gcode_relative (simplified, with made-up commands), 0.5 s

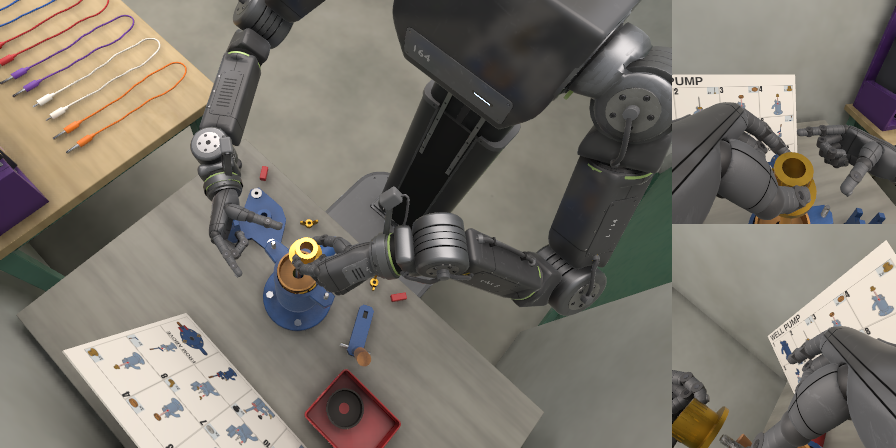R 487 -62 280, -12 99 0, 99 12 0, 61, tips 13 -11 103, 12 89 104, 5 37 62, -8 34 55, -18 33 50. L 445 9 326, -1 -74 -67, -100 1 0, 17, tips 13 -19 104, 14 -59 105, 5 -38 53, -9 -35 47, -18 -35 42. Base. Camera 616 144 962, -34 -20 -92, -68 73 9

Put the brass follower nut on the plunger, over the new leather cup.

T1 G91 G1 X0.0 Y0.0 Z0.0 A0.0 B0.0 C0.0 S60.7
T2 G91 G1 X0.0 Y-2.6 Z-37.9 A0.1 B0.0 C1.0 S1.5
T2 M100 (thumb) 0.9 0.2 -0.6
